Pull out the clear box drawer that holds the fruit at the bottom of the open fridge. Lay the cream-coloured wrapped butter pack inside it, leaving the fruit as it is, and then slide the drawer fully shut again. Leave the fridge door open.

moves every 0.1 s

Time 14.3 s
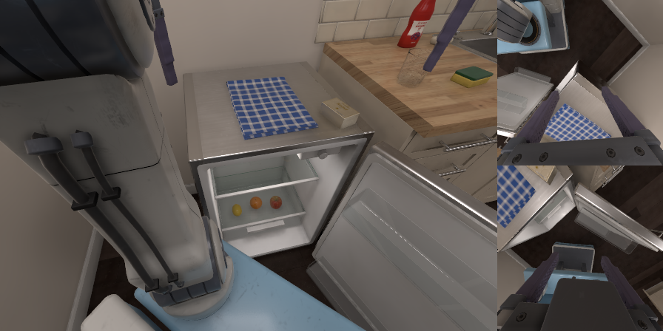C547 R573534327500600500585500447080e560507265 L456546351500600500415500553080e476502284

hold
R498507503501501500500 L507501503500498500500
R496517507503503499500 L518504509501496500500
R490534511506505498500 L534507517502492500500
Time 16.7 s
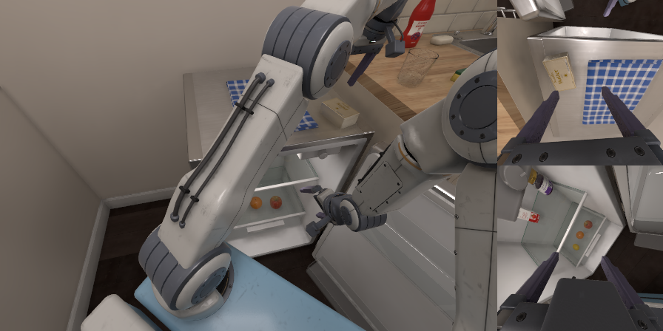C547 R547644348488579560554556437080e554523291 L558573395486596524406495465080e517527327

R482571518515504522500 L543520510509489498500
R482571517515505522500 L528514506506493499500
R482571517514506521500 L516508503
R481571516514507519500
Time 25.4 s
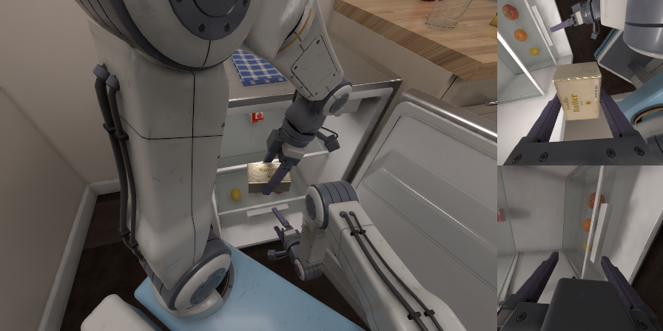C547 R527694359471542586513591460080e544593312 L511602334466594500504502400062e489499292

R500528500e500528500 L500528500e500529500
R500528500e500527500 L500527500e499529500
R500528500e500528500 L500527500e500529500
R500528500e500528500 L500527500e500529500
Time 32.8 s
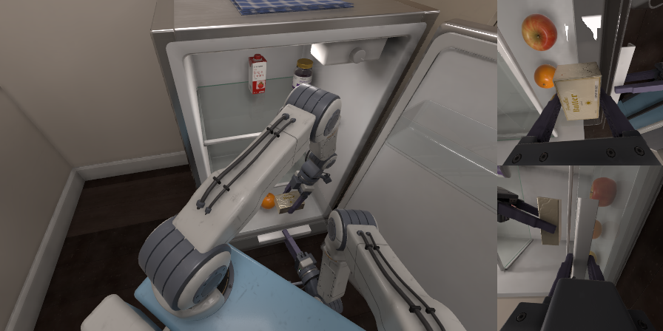C547 R530696343461511591504599490026e556619308 L534683366467594492523500403062e527562340

L500510500
L500522499
L500538499
L500549499
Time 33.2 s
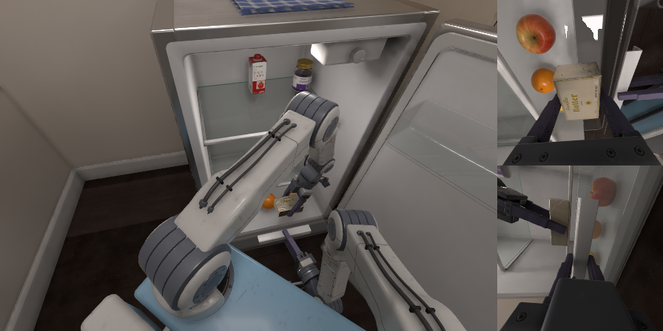C547 R530696343461511591504599490026e556619308 L534690366467594492523499403062e528567341

L501556500
L501558500
L500556500
L500551499
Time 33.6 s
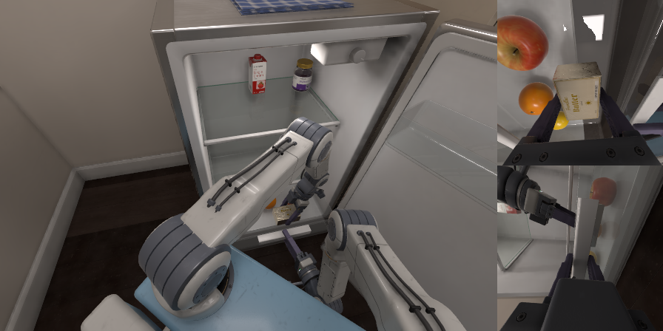C547 R530696343461511591504599490026e556619308 L534708365466594491523499403062e530583343

L500541499
L500531499
L500522500
L500516500
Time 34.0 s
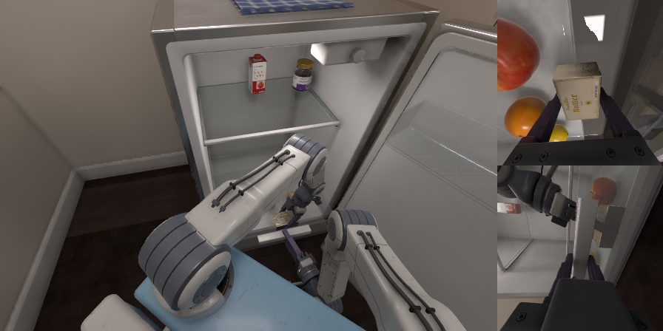C547 R530696343461511591504599490026e556619308 L534718365467594492523499403062e529595342

hold
hold
L500501500
hold
L500500500
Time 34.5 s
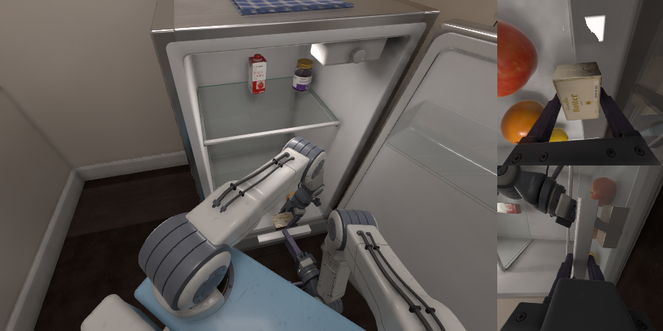C547 R530696343461511591504599490026e556619308 L534720365467594492523500403062e529597342

hold
L500500500500500500513
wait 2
L500499500
L500497500
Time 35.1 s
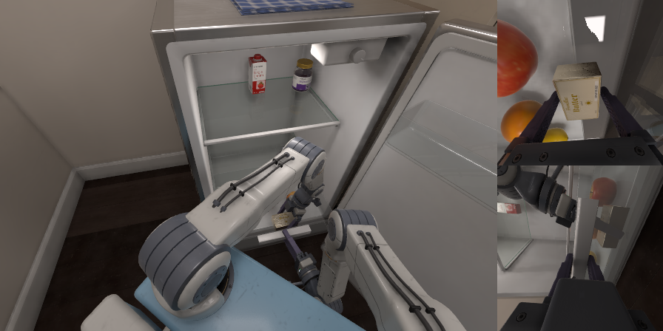C547 R530696343461511591504599490026e556619308 L534720365467594492523500403075e529597342

L500488500
L500477500
L500462500
L500451500
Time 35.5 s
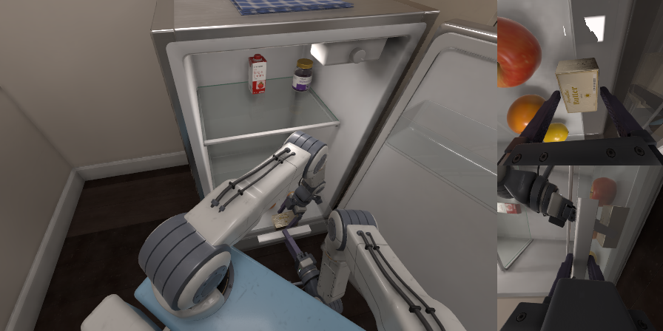C547 R530696343461511591504599490026e556619308 L534714365467594492523500403075e530591343

L500443500
L500440500
L499442500
L499446500
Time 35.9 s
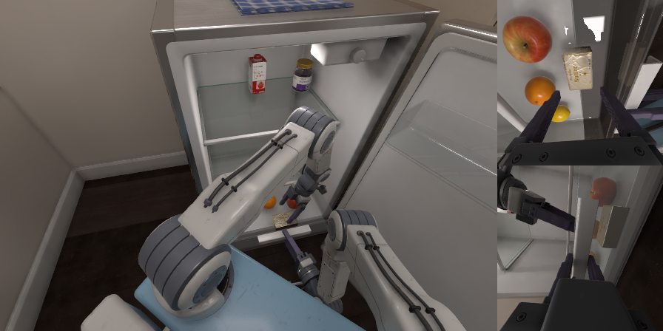C547 R530696343461511591504599490026e556620308 L534697366467594492523500403075e529574342

L499456500
L500466500
L500479500
hold
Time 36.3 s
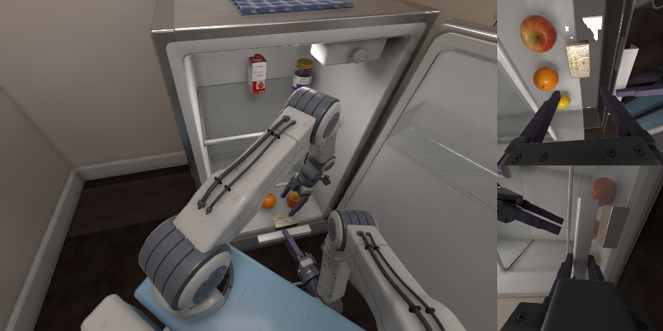C547 R530696343461511591504599490026e556620308 L534685366467594492523500403075e527564340

hold
hold
L500499500
hold
L500498500
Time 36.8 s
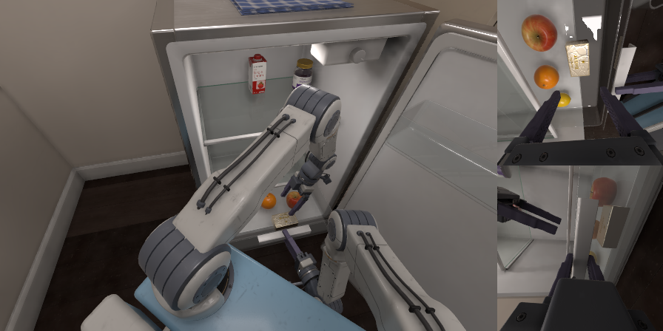C547 R530696343461511591504599490026e556620308 L534683366467594492523500403075e527563340

R500501502 L499489499
R499501507 L498478498500501500500
R497501515 L496462495499502500500
R495501524 L494449492499503500500
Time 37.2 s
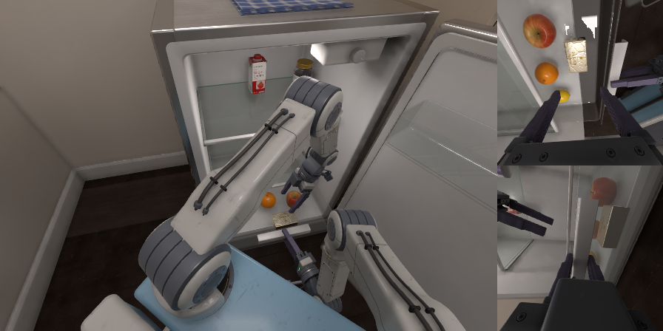C547 R530696344461511591504599490026e556619308 L533676365467594492522499402075e526558339

R493501534 L492440490499504500500
R491501541 L491436487500504500500
R490501548 L489435485500504501500
R489501553 L489436484500504501500
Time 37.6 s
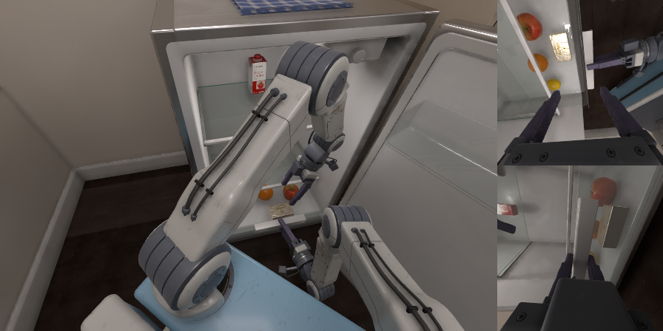C547 R527696356461510592503599490026e552617309 L531657361467594494517500402075e521542332

R488501555 L489440485500504501500
R488501555 L490446486
R488501553 L491456489500503500500
R489501549 L493467491
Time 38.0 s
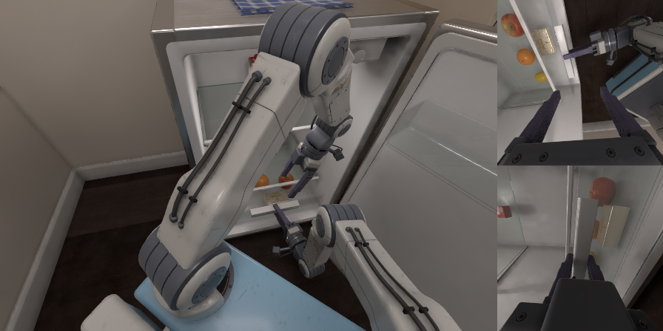C547 R523696372461510592503599490026e549616310 L528641357467594496514500401075e514529324

R490501543 L496480495
R492501536 L498489497
R494501529
R495501523
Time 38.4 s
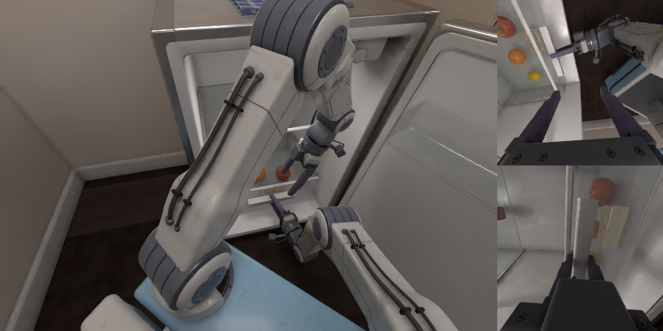C547 R521696383461510592503599490026e547617309 L527637356467594496513500401075e512525321

R496501518 L500500500
R497501514
R498501511
R498501509
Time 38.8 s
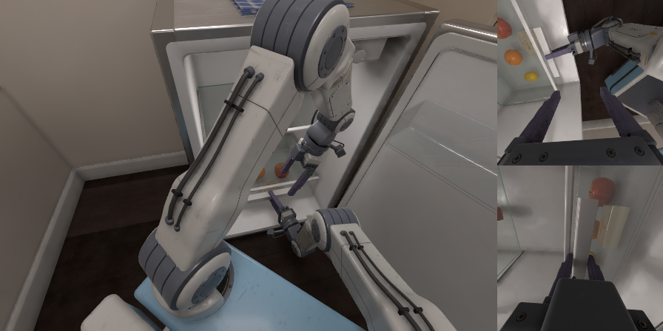C547 R520696387461510592503599490026e546619309 L527637356466594495513500401075e512525321

R498502508
R498502507
R499502505
hold
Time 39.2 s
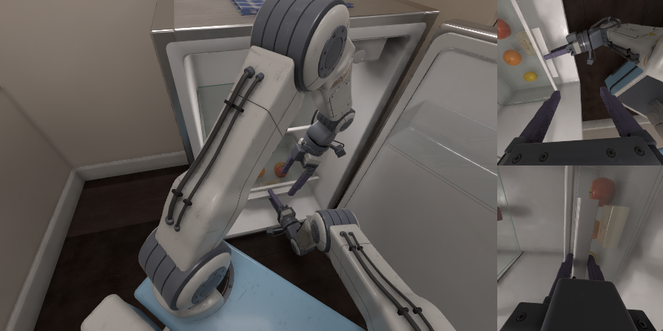C547 R520696388461510592503599490026e546619308 L527637356466594495513500401075e512525321

hold
hold
R499502504498500498520
R500502503
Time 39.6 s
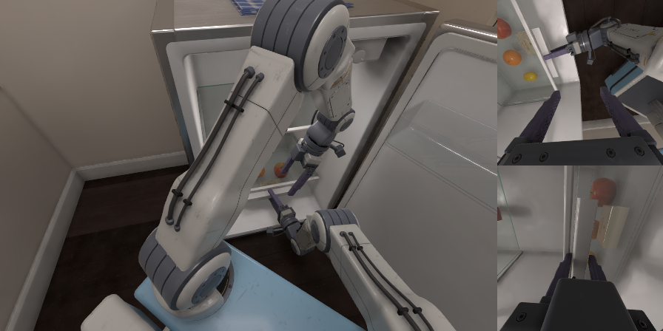C547 R520696388461511592504599490045e546619308 L527637356466594495513500401075e512525321

R499501502
R500498499
R501498491
R504498480 L500500499
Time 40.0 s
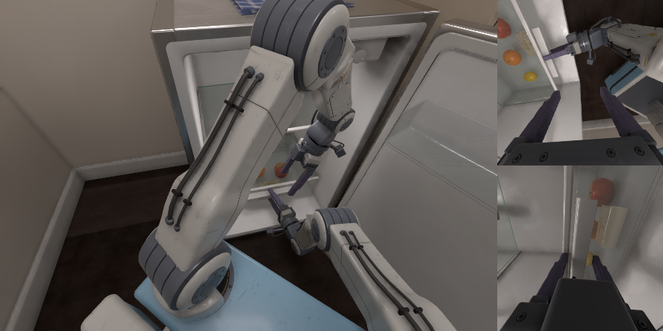C547 R520696388461512591505599489046e546618309 L527637356466594495513500401075e512525321

R508499464 L500501496499500501500
R512499451 L499502492498500501500
R514500441 L499503488497499502500
R514499438 L498503484496499502500
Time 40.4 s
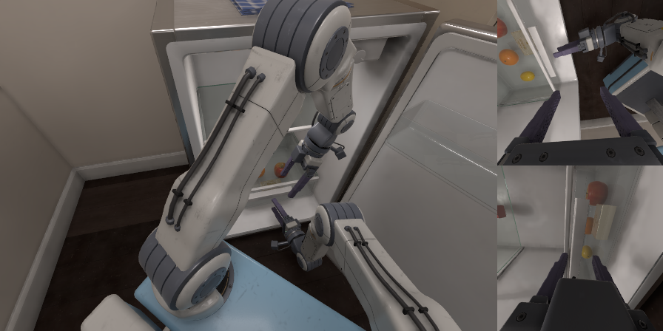C547 R523696373461513591505599488046e548615310 L527637354465594494513498401075e512525321

R514499440 L499503483495499502500
R513499446 L499503484
R510499456 L499503487496499501500
R507500467 L499502489
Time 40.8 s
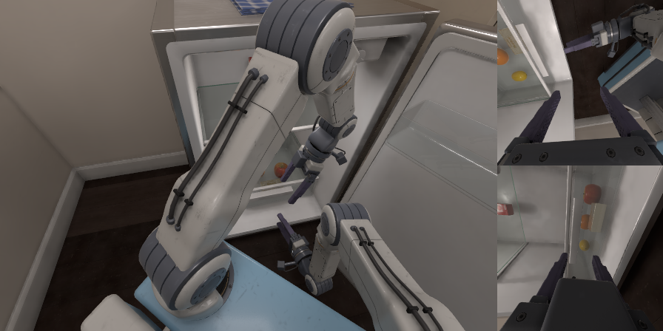C547 R527696356461513591505599488046e551615310 L526638349464593489514494401075e513526321

R505499480
hold
R501500496
hold
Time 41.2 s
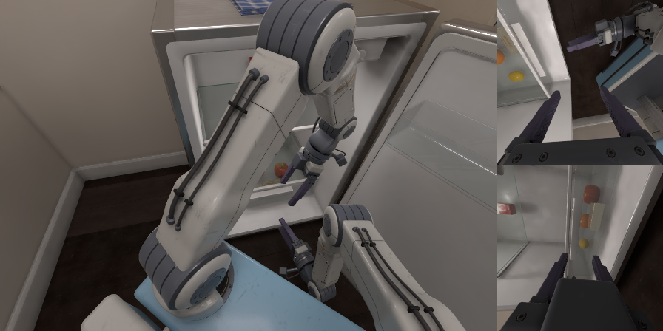C547 R528696353461512591505599489046e553616310 L526639348464592488515493401075e514526320

hold
hold
hold
hold
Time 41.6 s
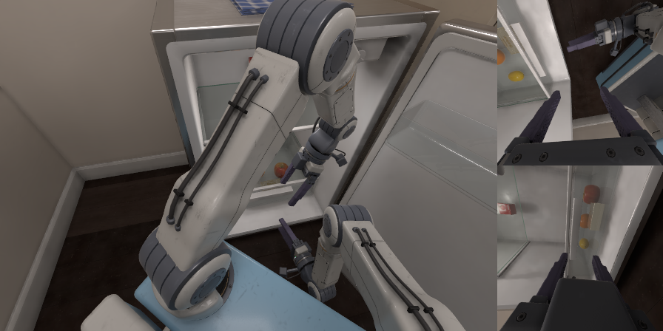C547 R528696353461512591505599489046e553616310 L526638348464592488515493401075e513526320

hold
hold
hold
hold
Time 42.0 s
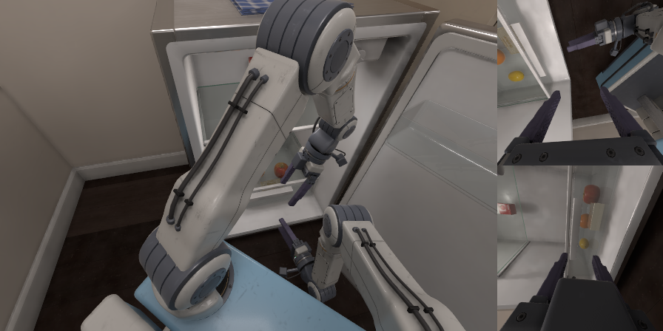C547 R528696353461512591505599489046e553616310 L526638348464592488515493401075e513526320

done
